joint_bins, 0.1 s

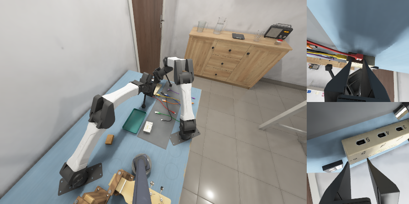R joints -12 47 66 53 40 -54, 557 -297 30, 31 72 -62, -79 55 25, 42. L joints 54 60 46 30 92 4, 439 -217 24, 45 -55 -71, 76 64 -2, 26. Camera -90 -28 637, 58 -23 -78, -37 -93 0

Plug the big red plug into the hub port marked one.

128 128 128 128 128 128 143 128 128 129 127 129 128 88
